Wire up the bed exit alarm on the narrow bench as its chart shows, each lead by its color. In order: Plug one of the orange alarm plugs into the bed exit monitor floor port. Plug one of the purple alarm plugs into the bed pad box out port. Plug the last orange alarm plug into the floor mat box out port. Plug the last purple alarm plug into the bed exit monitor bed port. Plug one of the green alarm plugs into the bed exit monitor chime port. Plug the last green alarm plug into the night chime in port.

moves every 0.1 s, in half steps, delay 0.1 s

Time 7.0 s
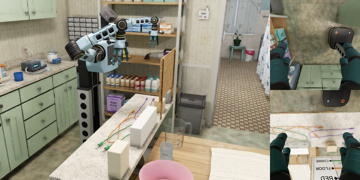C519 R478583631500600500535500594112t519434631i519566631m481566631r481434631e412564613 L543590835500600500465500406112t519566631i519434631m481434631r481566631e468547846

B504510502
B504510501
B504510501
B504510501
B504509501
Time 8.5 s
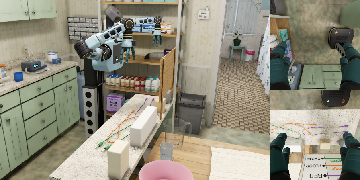C519 R488583641500600500534500594112t519434631i519566631m481566631r481434631e422564623 L551590846500600500466500406112t519566631i519434631m481434631r481566631e476547857

hold
hold
hold
hold
hold
hold
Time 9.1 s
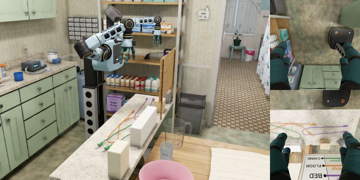C519 R488583641500600500534500594112t519434631i519566631m481566631r481434631e422564623 L551590846500600500466500406112t519566631i519434631m481434631r481566631e476547857

hold
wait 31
R500514496500496500500t500504500i500495500m500495500r500505500 L497504492500492500500t500495500i500505500m500505500r500495500
R503528493500490500500t500512500i500488500m500488500r500512500 L495510485500484500500t500488500i500512500m500512500r500488500
R505544487500486500500t500512500e502536490 L494516476500476500500t500488500i500512500m500512500r500488500
R508552484500482500500t500511500i500489500m500489500r500511500e504542489 L494520472500472500500t500489500i500511500m500511500r500489500
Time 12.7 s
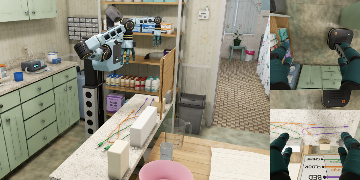C519 R488586641500600500531500595101t519442632i519559632m481559632r481441632e422565623 L551591845500600500471500404101t519558631i519441631m481441631r481559631e476547857

R509564482501480498500t500511500i500489500m500489500r500511500 L492524465500466500500t500489500i500511500m500511500r500489500
R510572480499478497500t500511496i500489498m500489498r500511498 L493528458500462500500t500489496i500511498m500511498r500489498
R511578478499474497500t500511492i500489494m500489494r500511494 L491530456498456499500t500489491i500511494m500511494r500489494
R511582476498472499500t500515484i500488487m500488487r500512487 L490532453498454499500t500485484i500512487m500512487r500488487
R514586475499472497500t500515484i500484483m500484483r500516483 L490532453498452499500t500485484i500516483m500516483r500484483
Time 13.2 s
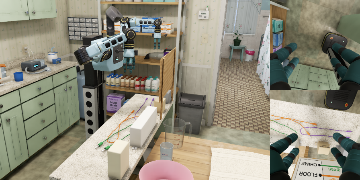C519 R491599637501600500516500599068t519459626i519543629m481543629r481457629e422573621 L550597838500600500496500400067t519541626i519457629m481457629r481543628e476544855

R514588475499472497500t500512487i500486485m500486485r500514485 L491534451500452500500t500488487i500514485m500514485r500486485e507492494
R514588475499472497500t500509492i500489489m500489489r500511489 L492534450500452500500t500491492i500511489m500511489r500489489e510502502
R514588475501472498500t500508496i500492493m500492493r500508493 L492536450500452500500t500492496i500508493m500508493r500491493e512504502
R514586475499472497500t500507498i500492496m500492496r500508496 L491534451498450499500t500497498i500508496m500508496r500492496e514496497
R514586475499472497500t500502499i500493498m500493498r500507498 L493534452498450499500t500495500i500507498m500507498r500493498
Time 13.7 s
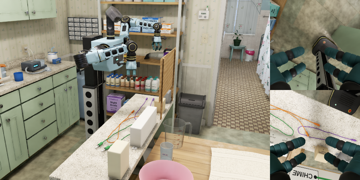C519 R494617631501600501496499600032t519477610i519525611m481525611r481475611e420580621 L549604828500600501529501404032t519523610i519475611m481475611r481525611e477543854

R514588475499472497500t500503500i500498499m500498499r500502499 L491534451498450499500t500494497i500505497m500505497r500495497
R514588475499472497500t500502499i500498498m500498498r500502498 L491536451500452500500t500497500i500503499m500503499r500497499e519494495
R514588475499472497500t500505497i500494496m500494496r500506496 L492534450500452500500t500495497i500509495m500509495r500491495e523504501
R514586475499474497500t500502498i500496498m500496498r500504498 L492534450498452499500t500501501i500501501m500501501r500500501e526504499
R516586476499474497500t500500501i500499501m500499501r500501501 L491534451498450499500i500499501m500499501r500501501e526496493
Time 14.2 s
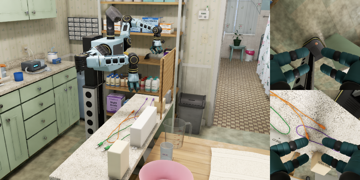C519 R497635626502600501477500597020t519482608i519518608m481518608r481482608e420582621 L547611817499600501560501420017t519517608i519484607m481484607r481516607e481541853

R516586474499478497500t500498502e519502496 L491536451498450499500e519494495
R515586473499480497500e524504494 L492534454498452499500e528484483
R515584473499482497500e527506496 L492532454500454500500e530482479
R516576474499486497500e531502493 L493528458500458500500
R516570476e530500495 L494528461500462500500
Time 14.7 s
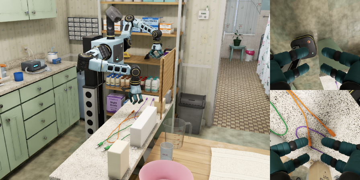C519 R501653621502600501463500593022t519481609i519519609m481519609r481481609e424582620 L546618808500600501583501444022t519519609i519481609m481481609r481519609e487539850

R512558479499494497500e529502496 L495524468498468499500e524492488
R511548483e525506497 L495520474498474499500e523502496
R510538487 L495514481498478499500e518510503
R506528490 L495510485498482499500e517512507
R504518495 L497506490e511510504
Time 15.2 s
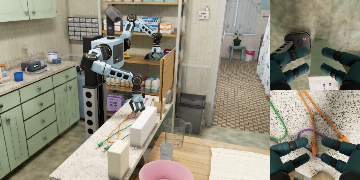C519 R503664617502600501459500591022t519481609i519519609m481519609r481481609e430583619 L546622802500600500593500463022t519519609i519481609m481481609r481519609e492538848

R501508498 L498504495e507506503
R498502499500500500500 Le504504501
hold
hold
hold
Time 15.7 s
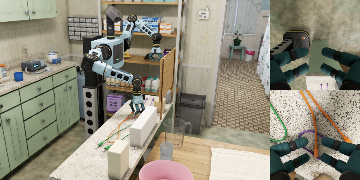C519 R504665616502600501459500591022t519481609i519519609m481519609r481481609e431583619 L545623800500600500594500466022t519519609i519481609m481481609r481519609e493539849

hold
hold
R499498504 L497498503
hold
hold
R497498501
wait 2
R486502497500498500500
R475510492500496500500
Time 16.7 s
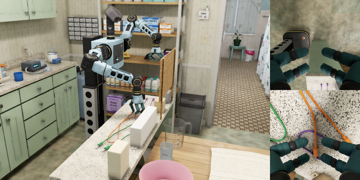C519 R504665616502600501459500591022t519481609i519519609m481519609r481481609e431583619 L545623801500600500594500466022t519519609i519481609m481481609r481519609e493539849

R475526492500494500500
R482540495
R492542499
R497536501 L499500502
R503524503
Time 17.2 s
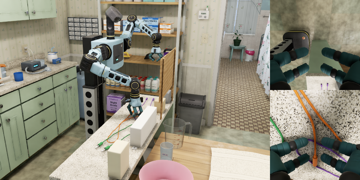C519 R500670615502600501457500590022t519481609i519519609m481519609r481481609e429584619 L545623801500600500594500466022t519519609i519481609m481481609r481519609e493539849

R508512507
R512504509
R513500510
Ri500501500
hold
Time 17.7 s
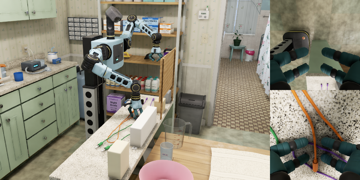C519 R502673616502600501457500590021t519481609i519518609m481519609r481481609e432584619 L545623801500600500594500466022t519519609i519481609m481481609r481519609e493539849

hold
hold
R499500502
hold
hold
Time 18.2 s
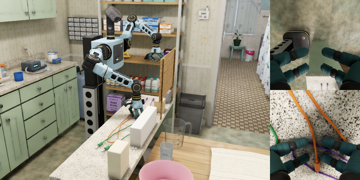C519 R503673617502600501457500590022t519481609i519519609m481519609r481481609e433584619 L545623801500600500594500466022t519519609i519481609m481481609r481519609e493539849

R506502507i500501501
R511504511t500505500i500496500m500495500r500505500
R511504511
Ri500495500m500495500r500505500
Rt500504501i500496501m500495500r500505500
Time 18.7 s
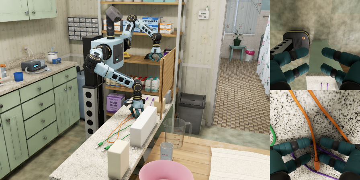C519 R504674618502600501457500590014t519485608i519516608m481515609r481485609e435584619 L545623801500600500594500466022t519519609i519481609m481481609r481519609e493539849

Rt500504501i500496501m500495500r500505500
Rt500504501i500496501m500495500r500505500
Rt500504501i500496501m500495500r500505500
Rt500504501i500496501m500497500r500505500
Rt500505501i500496501m500501500r500500499
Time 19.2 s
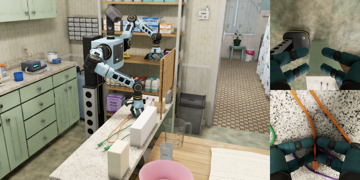C519 R505674618502600501457500590003t519491609i519510609m481509609r481491609e435584619 L545623801500600500594500466022t519519609i519481609m481481609r481519609e493539849

Rt500505500i500495500r500499499
Rt500505500i500495500r500499499
Rt500501499i500499499m500498499r500502499
Rt500506494i500490492m500489492r500511493
Rt500511489i500483484m500481484r500518485
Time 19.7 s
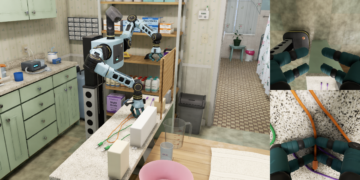C519 R505673618502600501457500590000t519494610i519508609m481510609r481491609e435584619 L545623801500600500594500466022t519519609i519481609m481481609r481519609e493539849

Rt500514486i500479478m500478478r500521479
R495494502t500512489i500481482m500482483r500518483
R490486503t500511491i500484485m500485487r500516486
R488476504t500511490i500483485m500484486r500516485
R487468506t500509493i500486489m500487490r500513489
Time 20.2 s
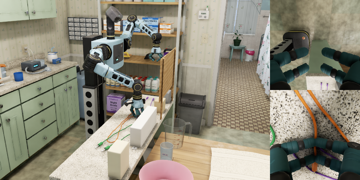C519 R504673618502600501457500590000t519495608i519506607m481506607r481494607e434584619 L545623801500600500594500466022t519519609i519481609m481481609r481519609e493539849

R490464505t500507495i500490492m500491493r500510492
R492464503t500506496i500491493m500492494r500509493
R497472503
Ri500490493
Rm500491493
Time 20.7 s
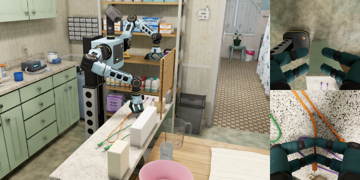C519 R502666619503600501457500590000t519495608i519506608m481506608r481494608e430584619 L545623801500600500594500466022t519519609i519481609m481481609r481519609e493539849

hold
hold
R494476493500506500500
R488452482499514502500
R474432456499532504500
R460428431497550507500t500507494i500489491m500490492r500510491
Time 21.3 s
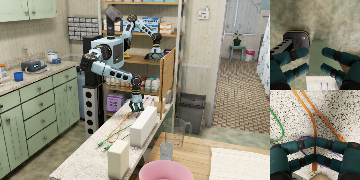C519 R502663618502600501459500591000t519495608i519506608m481506608r481494608e428584619 L545623801500600500594500466022t519519609i519481609m481481609r481519609e493539849

R446444406498566512500t500509493i500487489m500488490r500512489
R438464390499576514500t500510491i500485486m500486487r500514487
R432490381500580517500t500511490i500483484m500484485r500516485
R436508378500578517500t500512489i500482482m500483483r500518482
R450536391499564513500t500513488i500480480m500481481r500519480
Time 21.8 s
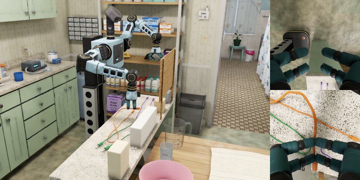C519 R492653600496600501501499600000t519495608i519506608m481506608r481494608e422584620 L545623801500600500594500466022t519519609i519481609m481481609r481519609e493539849

R470556411499544508500
R492558439498524506500
R506548462
R512528481
hold
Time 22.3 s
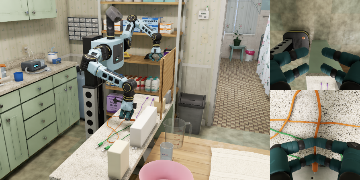C519 R487662583490599504530499595000t519495608i519506608m481506608r481494608e430584619 L545623801500600500594500466022t519519609i519481609m481481609r481519609e493539849

hold
Rt500512490i500483484m500484484r500516484
Rt500509493i500487489m500487489r500513489
Rt500507495i500490492m500491493r500509493
R503498497501502503500e519492496
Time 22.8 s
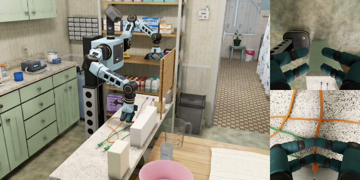C519 R488664582489599503531500595000t519495608i519506608m481506608r481494608e432584619 L545623801500600500594500466022t519519609i519481609m481481609r481519609e492539849

R515494495503504510500
R523492492505504510500
R524494494
R517496496500502504500
R511496498
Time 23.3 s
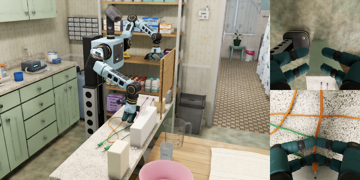C519 R491664581485599506532500595000t519495608i519506609m481506608r481494608e440583619 L545623801500600500594500466022t519519609i519481609m481481609r481519609e493539849

R509498499
R511498498
R510498497
R507498498
hold
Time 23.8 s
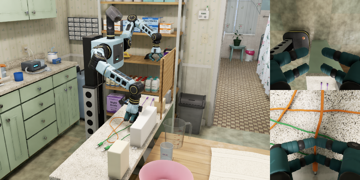C519 R493663580484599505533500594000t519495608i519506609m481506608r481494608e443583619 L545623801500600500594500466022t519519609i519481609m481481609r481519609e493539849

Rm500490491r500511491
Rt500509493i500487488m500488489r500513489
Rt500510491i500485486m500486487r500515487
R502498501t500512489i500482482m500483483r500517483
R509498499t500513488i500481480m500481481r500519481
R517498496t500514487i500480479m500481480r500519480
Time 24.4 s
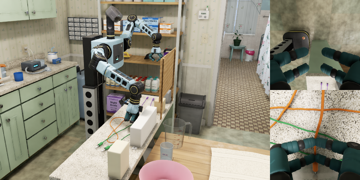C519 R494663580484599505533500594000t519495608i519506608m481506608r481494608e444584619 L545623801500600500594500466022t519519609i519481609m481481609r481519609e493539849

R524498494
R526498493
R524498494
R519498496
R504498500
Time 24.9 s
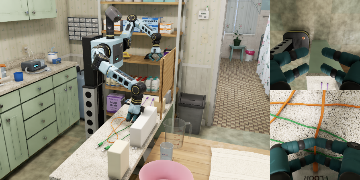C519 R496663579484599505533500594000t519496608i519506608m481506608r481494608e448584620 L545623801500600500594500466022t519519609i519481609m481481609r481519609e493539849

R494498504
R492498503
hold
hold
hold
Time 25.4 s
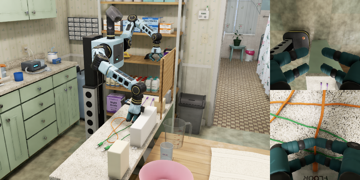C519 R496663579484599505533500594000t519496608i519506608m481506608r481494608e447584619 L546623801500600500594500466022t519519609i519481609m481481609r481519609e493539849

Rt500512490i500483483m500483484r500517484
R497498503t500509492i500486487m500487488r500513488
Rt500507494i500488490m500489490r500511490
Rt500499497i500497495m500498495r500502495
Rt500489500i500509500m500508500r500491500
Rt500486501i500513501m500512501r500487501
Rt500486502i500514502m500514503r500486503
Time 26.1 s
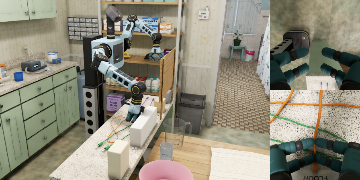C519 R496663579484599505533500594003t519490608i519509608m481509607r481491607e446584619 L545623801500600500594500466022t519519609i519481609m481481609r481519609e493539849

Rt500493501i500508501m500509502r500491502
Rt500498500m500504501r500497501
Rt500501500
R496486505
R495464509500498500500m500499500
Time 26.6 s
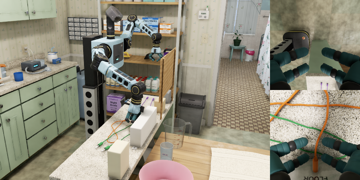C519 R496663579484599505533500594023t519481609i519520609m481520609r481481609e446584619 L545623801500600500594500466022t519519609i519481609m481481609r481519609e493539849

R495442530501490498500
R502430561500476496500
R510440596500462496500
R521460624500450494500
R527482639500442494500
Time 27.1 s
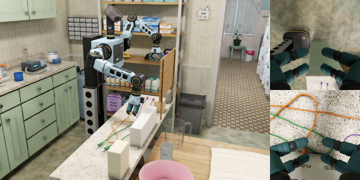C519 R496653589486599502520500598023t519481609i519520609m481519609r481481609e437581619 L545623801500600500594500466022t519519609i519481609m481481609r481519609e493539849

R533494648500438494500
R531502652501436492500e496494500 Le500500500
R530504653503436493500
R529504653505436493500
R530504653505436493500
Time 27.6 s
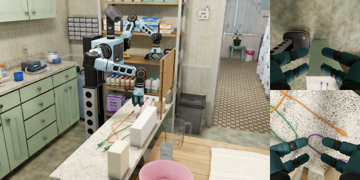C519 R503652618491600496478501597023t519481609i519520609m481519609r481481609e433580619 L545623801500600500594500466022t519519609i519481609m481481609r481519609e493539849

R531506652507436494500
R536506651507436494500
R536506651507436494500e578482509
R533506652507436492500
R531506652508436495500
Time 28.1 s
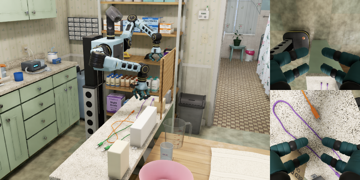C519 R510653647496600496438501579022t519481609i519520609m481519609r481481609e443578619 L545623801500600500594500466022t519519609i519481609m481481609r481519609e493539849

R531506652508436495500
R532514650508438495500
R531526647508442495500
R528544633508450497500
R522562614507462498500
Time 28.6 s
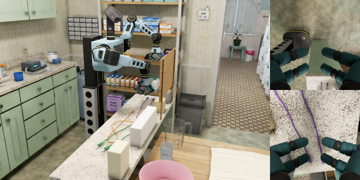C519 R517656677500600499411501546023t519481609i519520609m481519609r481481609e463576625 L545623801500600500594500466022t519519609i519481609m481481609r481519609e492540849

R516568586507476498500e577526545
R510562557e552528533
R504546534e531520520
hold
hold
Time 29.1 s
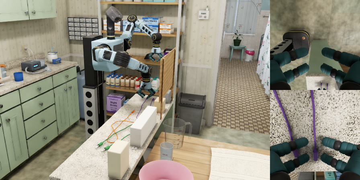C519 R520668691500600502406500534023t519481609i519520609m481519609r481481609e478581633 L545623801500600500594500466022t519519609i519481609m481481609r481519609e492539849

hold
hold
hold
R498500499
hold
R499502497
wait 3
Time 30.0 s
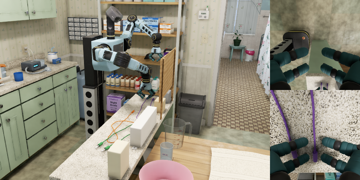C519 R520669691501600503406500534023t519481609i519520609m481519609r481481609e479582633 L545623801500600500594500466022t519519609i519481609m481481609r481519609e492539849

R496512499
R496522499498498499500
R496530499
R496528499500496500500
R498518499
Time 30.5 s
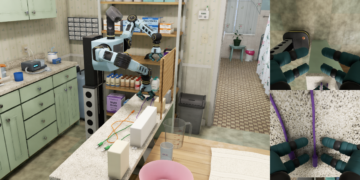C519 R520672691501600502406500533023t519481609i519520609m481519609r481481609e479583634 L545623801500600500594500466022t519519609i519481609m481481609r481519609e492539849

hold
hold
Rt500505501i500495501m500495500r500505500
hold
Rm500495500r500505500
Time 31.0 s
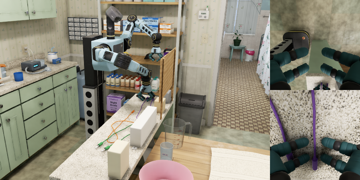C519 R520673691501600502405500532018t519483609i519518609m481517609r481483609e480584634 L545623801500600500594500466022t519519609i519481609m481481609r481519609e493539849

Rt500505501i500495501m500495500r500505500
Rt500505500i500495500m500495500r500505500
Rm500495500r500505500
Rt500505501i500496501m500495500r500505500
Rt500504501i500496501m500495500r500505500
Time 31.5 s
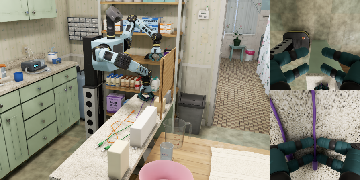C519 R520674691501600502405500532004t519491608i519511608m481510609r481490609e480584634 L545623801500600500594500466022t519519609i519481609m481481609r481519609e493539849

Rt500504501i500496501m500501500r500499500
Rt500505500i500495500
Rt500505500i500495500m500501499r500499499
Rt500500499i500499499m500499499r500501499
Rt500506495i500490493m500489493r500511493
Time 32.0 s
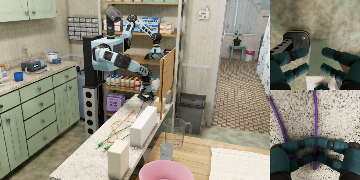C519 R520673691501600502405500532000t519495610i519508610m481510609r481490609e480584634 L545623801500600500594500466022t519519609i519481609m481481609r481519609e493539849

Rt500511489i500483484m500482485r500518485
Ri500483485
R498496499t500509493i500486489m500487490r500513490
R497486501t500507495i500489492m500491494r500509493
R497476501
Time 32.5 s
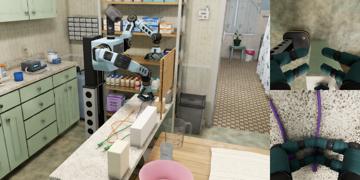C519 R520674691501600502405500532000t519495608i519507608m481506607r481494607e479584634 L545623801500600500594500466022t519519609i519481609m481481609r481519609e493539849

R498468499t500508494i500488491m500490492r500510492
R498464499t500507494i500489491m500491493r500509493
R498464499
R496474499
R498484499t500507495i500489492
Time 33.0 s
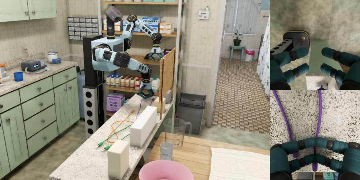C519 R520667691501600502405500532000t519495609i519507609m481506608r481493608e478582633 L545623801500600500594500466022t519519609i519481609m481481609r481519609e492539849

hold
hold
hold
hold
R497478492500512500500
R494456483498526499500
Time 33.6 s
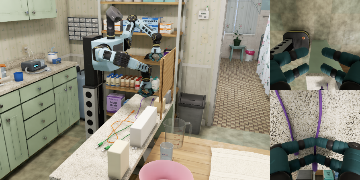C519 R520666691501600502405500532000t519495609i519507609m481506608r481493608e478581633 L545623801500600500594500466022t519519609i519481609m481481609r481519609e492539849

R489442468497546501500
R485442456497562503500t500508493i500488490m500490492r500510492e460470476
R482452448496574505500t500509492i500486488m500488490r500512490
R482462441494580504500t500510491i500484486m500486488r500514488
R480476441493582506500t500512490i500482484m500484486r500516486
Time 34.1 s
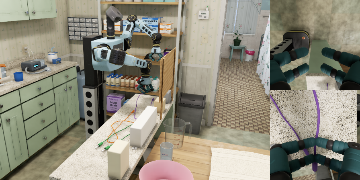C519 R518656683500600501423500564000t519495609i519507609m481506608r481493608e471577629 L545623801500600500594500466022t519519609i519481609m481481609r481519609e492539849

R481486439495584509500t500513488i500481481m500483483r500518483
R481492439495584509500i500481480m500482482r500518482
R481496439496584509500t500513487i500480480
R479500438496584509500t500514487i500480479m500482481r500519481e463498486
R480504436498584510500
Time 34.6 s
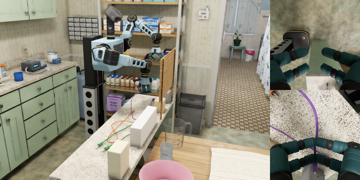C519 R515653671495600499471500596000t519496608i519507608m481506608r481494608e463576624 L545623801500600500594500466022t519519609i519481609m481481609r481519609e492539849

R480510434498582510500
R484516431499580508500m500481480r500519480
R492536432500566506500
R501552438500548504500
R510554452500528504500t500513488i500481481m500482482r500518482
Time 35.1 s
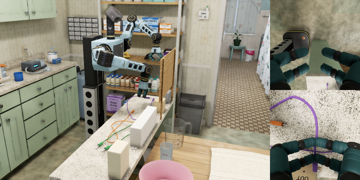C519 R512657658489599503524500597000t519496608i519507608m481506608r481494608e455578621 L545623801500600500594500466022t519519609i519481609m481481609r481519609e492539849

R517544468499514502500i500480480
R514526482t500514487i500480479m500481481r500519481
R507512492
Rt500513488i500481481m500482482r500518482
Rt500511490i500484485m500485486r500515486
